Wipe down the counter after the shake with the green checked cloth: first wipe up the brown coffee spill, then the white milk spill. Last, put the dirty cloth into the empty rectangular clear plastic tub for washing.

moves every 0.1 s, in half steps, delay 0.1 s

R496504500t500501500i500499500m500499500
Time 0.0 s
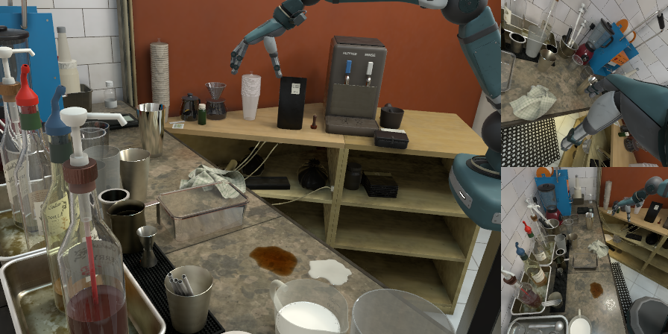C524 R508561537500600500402500518096t515488623i521606624m504606625e617513520

R489506495t500504501i500498501
R481520486501498503500t500508502i500495501m500497500
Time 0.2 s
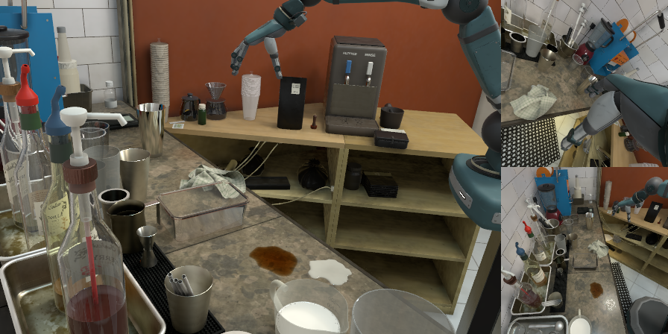C524 R508562537500600500402500518096t515489623i521604625m504606625e616513520

R468540475501494503500t500501501i500498501
R459560467501494506500t500501500m500499500
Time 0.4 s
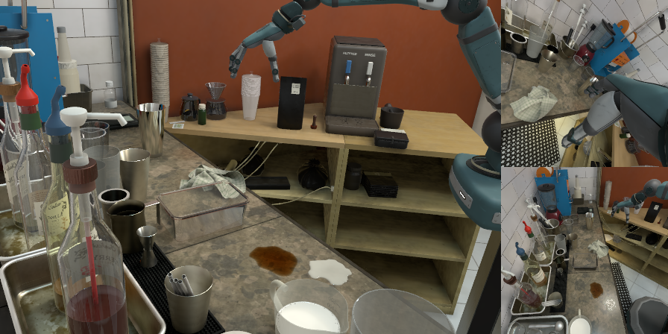C524 R505565534498600501401498516095t515493625i521602625m504604625e615514520

R454574464501494506500i500499500m500497500
R454580461500492507500i500499500m500499500
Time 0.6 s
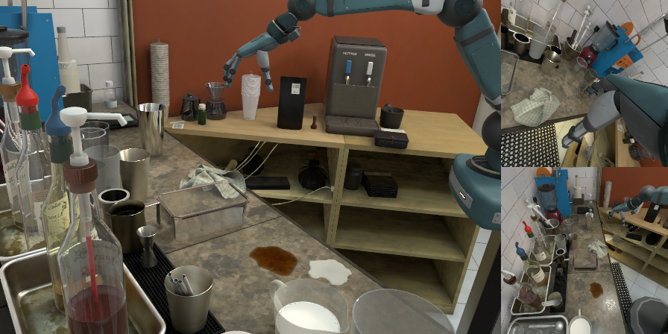C524 R501573531496600501401496514096t515492624i521602625m504603625e612516519

R456584461500492507500t500504501i500498500m500498500
R461588464500494507500t500515503i500492502m500495500
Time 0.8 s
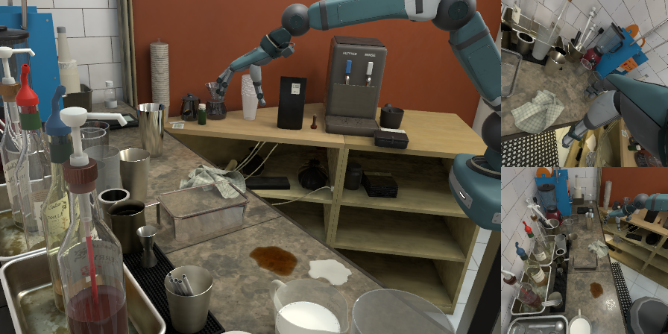C524 R497581526494600501401494511094t515493624i521601625m504602625e608518518

R465588466500494504500t500502501i500498501m500499500
R467584470500494504500t500512502i500491501m500495500
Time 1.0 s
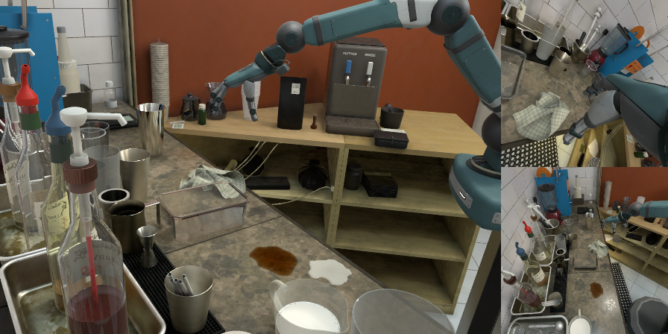C524 R494590523492600501401492509082t515501626i521596627m504599625e605521517

R473570476500496504500t500496498i500500498m500498500
R477552483500496504500t500496498m500497500
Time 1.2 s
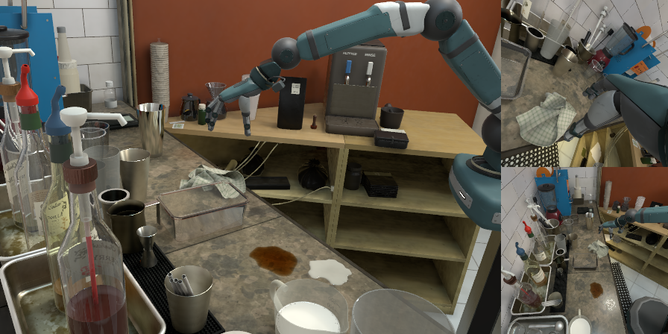C524 R491598520491600501401491507077t515504627i521592627m504598625e602524516

R485532493t500495499i500504499m500498500
R489514498t500512501i500492501m500494500
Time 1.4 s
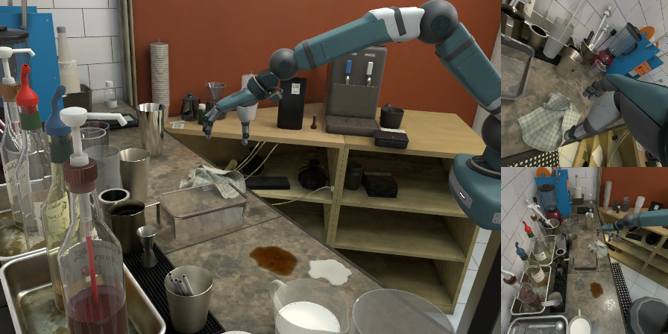C524 R490602518490599501401490506084t515498625i521596625m504597625e600525516

Rt500499499i500501500m499500500
Rt500497499m500501500
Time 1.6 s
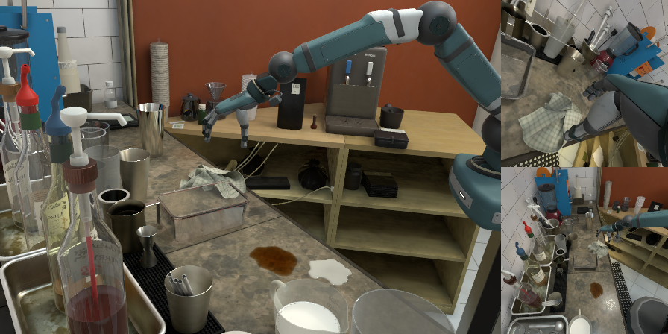C524 R490602518489599501401489506072t515505626i521591626m504594625e600526516

Rm500503500
hold
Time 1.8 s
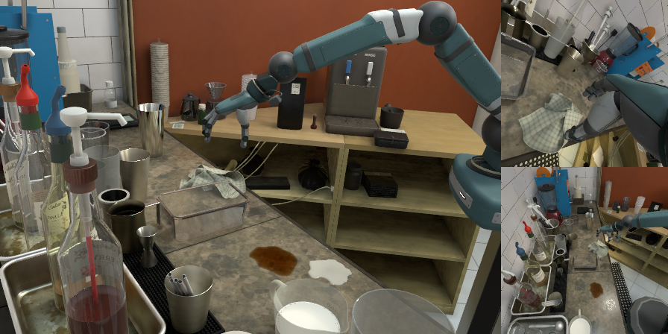C524 R490602518489599501401489506083t515498625i521596625m504596625e600526516

hold
R490502505
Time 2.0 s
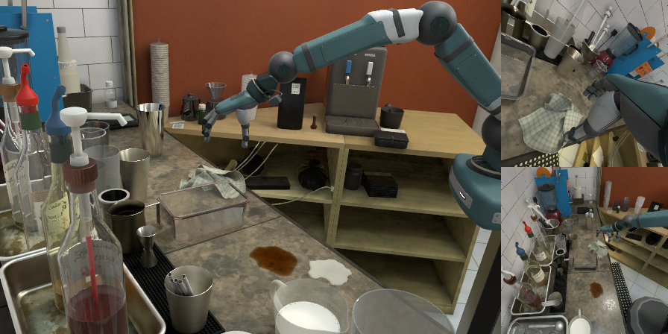C524 R490602518489599501401489506084t515497625i521597625m504596625e600526516

R489502507
R489504507500500500500
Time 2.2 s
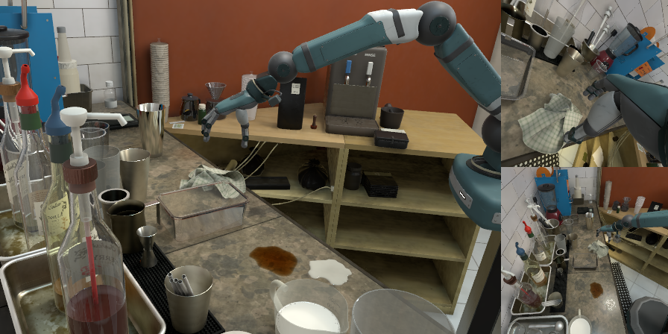C524 R489602518489599501401489506085t515497625i521597625m504597625e600526516

hold
hold
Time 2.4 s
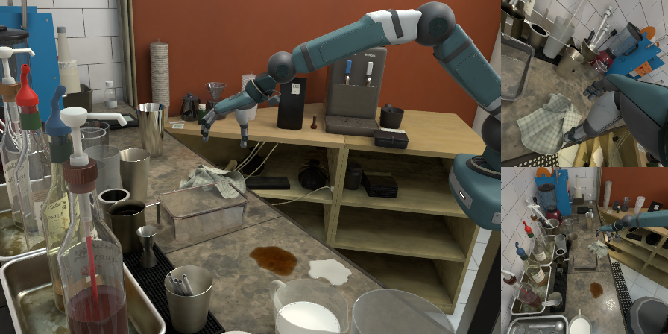C524 R489602519489599501401489506085t515497625i521597625m504597625e599526516

R485520502
R472540499499498497500
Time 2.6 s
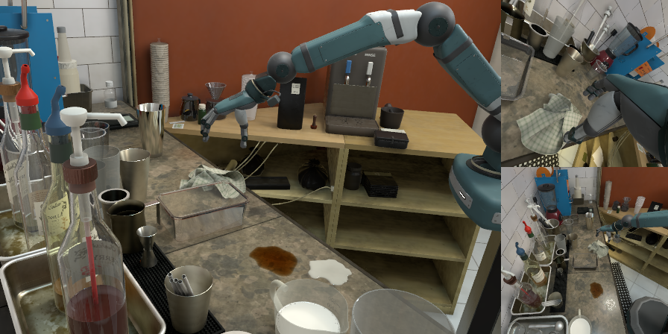C524 R489603518489599501401489506085t515497625i521597625m504597625e599527516

R463560495500498496500
R461570494500498496500
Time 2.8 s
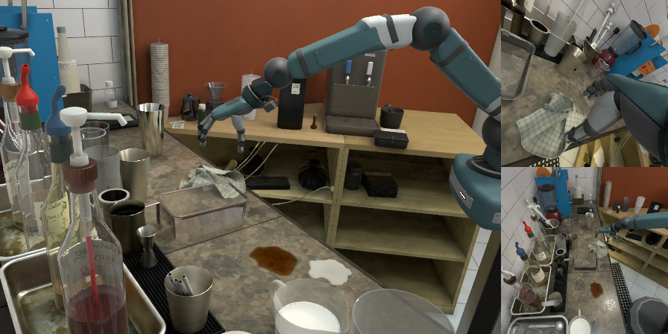C524 R486609518491600501401491506085t515497625i521597625m504597625e595531516

R469572497499498497500
R477570499
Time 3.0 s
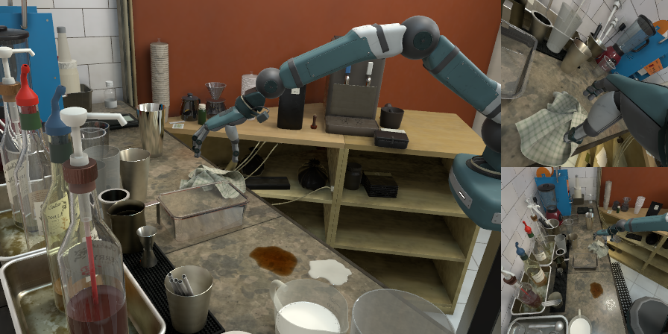C524 R483617517492600501400492505085t515497625i521597625m504597625e591537516

R485564502
R489560502498500499500
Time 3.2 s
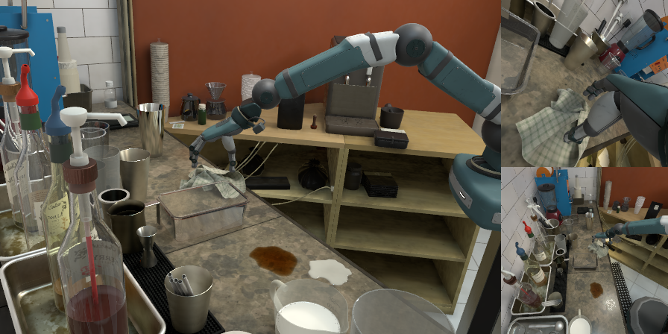C524 R482623517492600501400492505085t515497625i521597625m504597625e589540516

R491550504
R492542505t500504500i500494500m500495500
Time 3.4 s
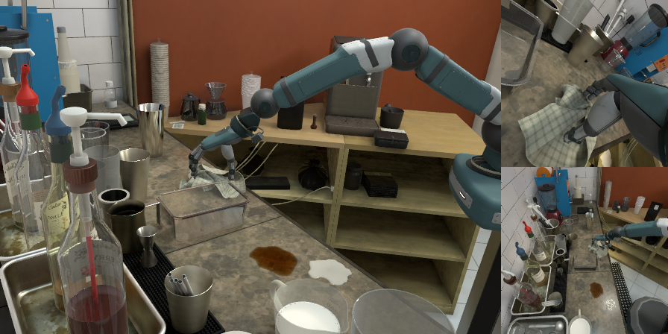C524 R482628517493600500400493505085t515497625i521597625m504597625e587543516

R492536505
R492530505t500504500m500495500
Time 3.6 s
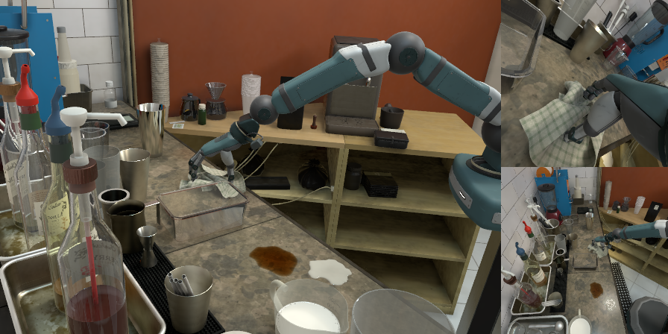C524 R482632517493600500400493505078t515500625i521592625m504593625e586544516

Rt500504500i500497500m500496500
R493516503t500506501i500495501m500498500
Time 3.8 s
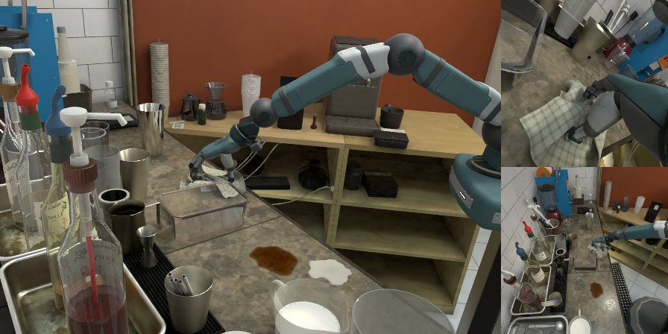C524 R482632517493600500400493505076t515500624i521591625m504591625e586545516

R492516505t501520500i500486500m500493499
Rt502532498i499480499m500490499
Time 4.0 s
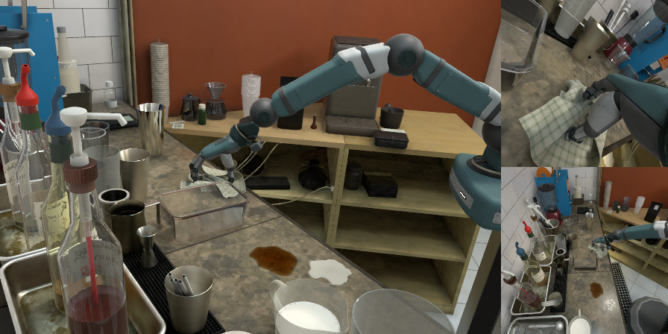C524 R482632517493600500400493505071t515502625i521586626m504589625e586545516

hold
Rt501520497i500488498m500490499
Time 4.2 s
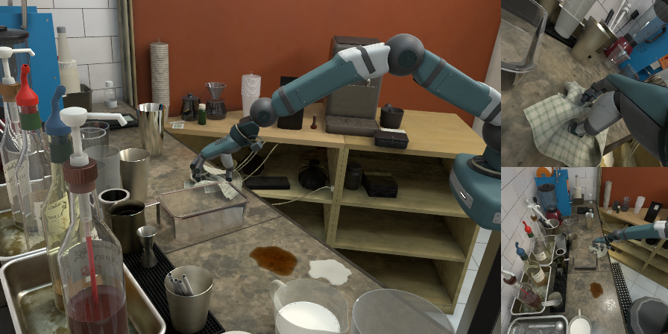C524 R482632517493600500400493505038t516524624i520573625m504582624e586545516

Ri500491499m500489500
Rt499500500i500494499
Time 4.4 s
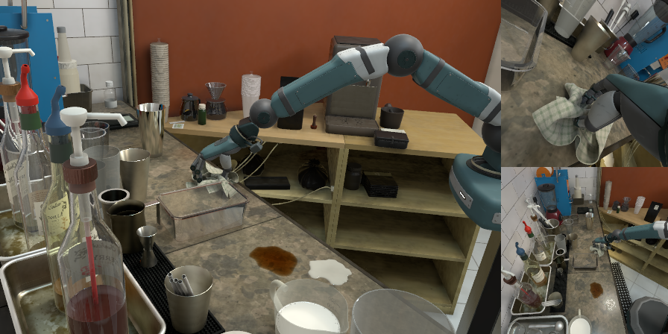C524 R482633517492600500400492505027t516531622i521569624m504576624e586545516

R495506504t501511497i500487498m500489499
R495500504t503526489i500479493m500485496
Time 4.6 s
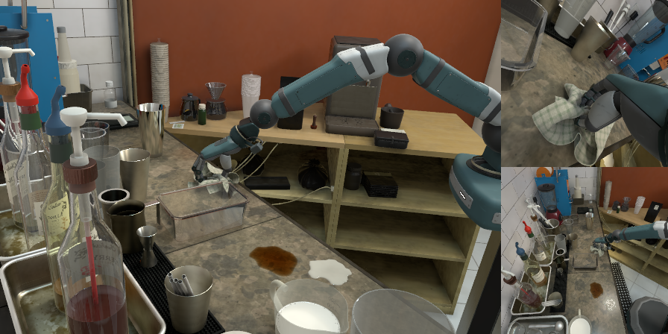C524 R482633517492600500400492505021t516532622i520565623m504571624e586545516

R492498505t503530486i500477492m500485496
Rt503523489i499482493m501488497
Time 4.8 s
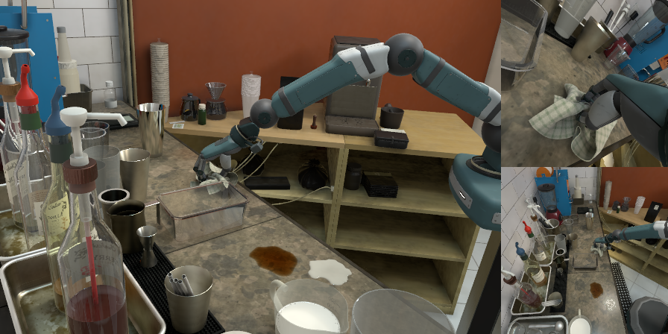C524 R482632517493600500400492505003t517542619i521558622m504562622e586544516

Rt503522489i498481492m501491498
Rt503523489i498479492m501491498
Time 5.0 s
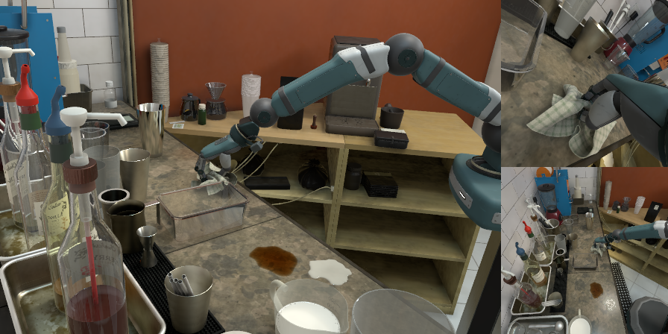C524 R482632517493600500400493505002t515542620i518558623m505559622e586544516

Rt504525487i502478491m500491498
Rt505526486i503477490m500491497
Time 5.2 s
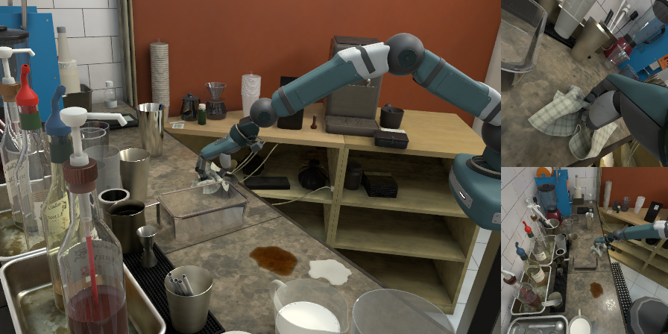C524 R482632517493600500400493505001t516542620i521557624m505558623e586544516

R493504503t504528485i499476489m500490496
Ri501475489m500490496
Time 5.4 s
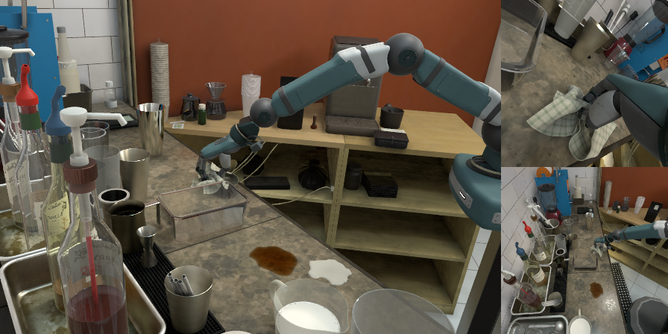C524 R482632517493600500400493505001t516541621i520557624m505557623e586544516

Rt504529484i500475488
Rt504530484i500474488m500489496
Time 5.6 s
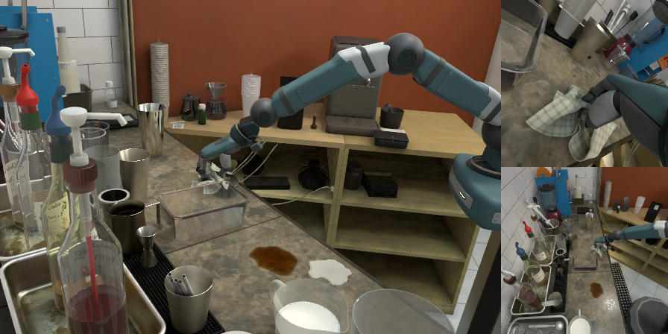C524 R482632517493600500400493505000t516541621i520557625m504556623e586544516

R492506505t504531483i500474487
Rm501489495
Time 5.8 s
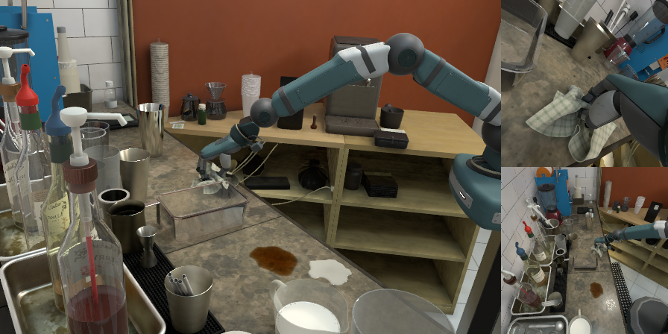C524 R482632517492600500400492505000t516541621i520557625m504555624e586544516

Rt505532482i499473486m501488494
hold
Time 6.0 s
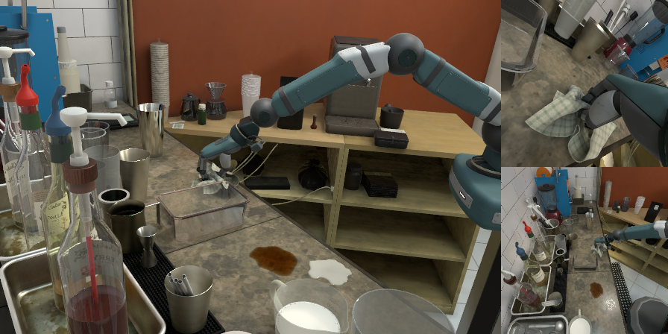C524 R482632517492600500400492505000t516541621i520556625m505555624e586544516

hold
Rt504533482
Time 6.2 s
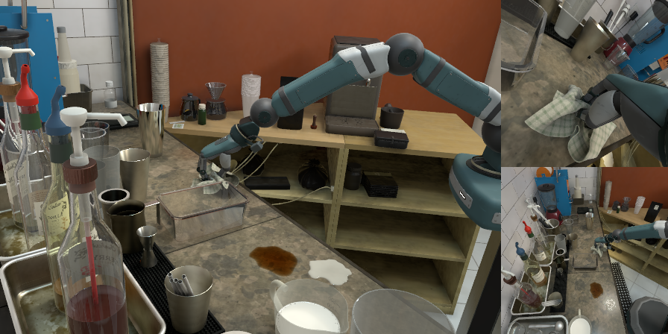C524 R482632517492600500400492505000t517540622i521556625m505555624e586544516

hold
hold
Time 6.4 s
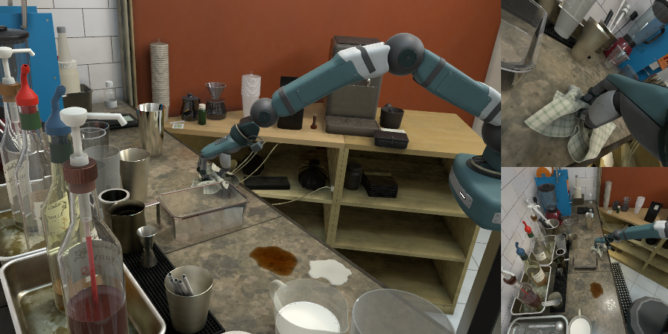C524 R482632517492600500400492505000t517541622i521556625m505555624e586544516

hold
Ri498472486
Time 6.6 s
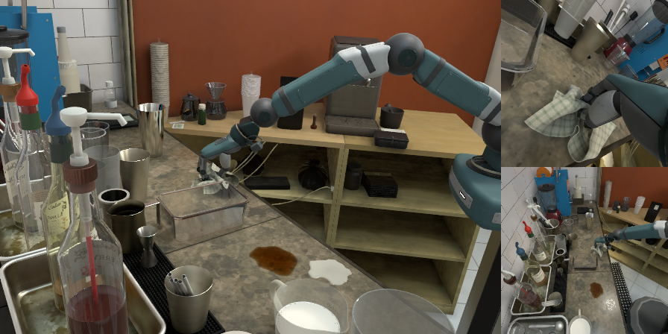C524 R482632517492600500400492505000t517541622i521557625m505555624e586544516

Rt504533481
R491508504i498472486m500488494
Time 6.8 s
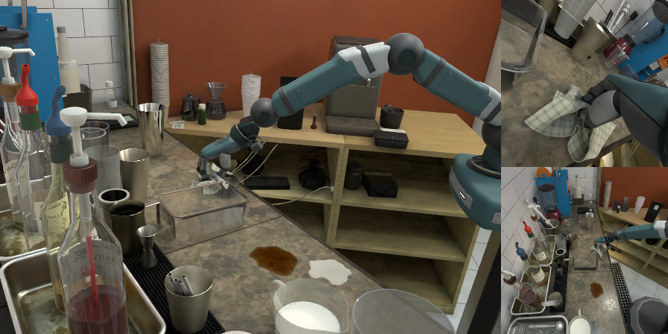C524 R482632517492600500400492505000t516541622i520556625m504555624e586544516

Rt504534481
R492508505i499472485m501488494
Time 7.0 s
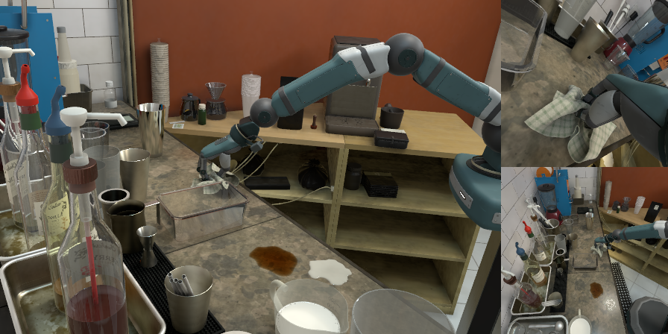C524 R482632517492600500400492505000t516540622i520556626m503554624e586545516

R493496503
R493478503m501488494
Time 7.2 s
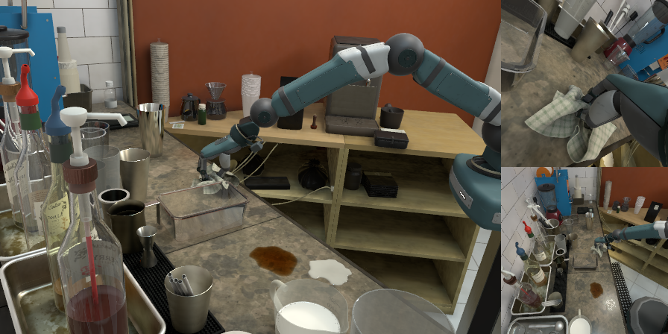C524 R482632517493600500400493505000t516540622i520556626m505555624e586544516

R494454501m500487494
R496434500500498500500t504535481
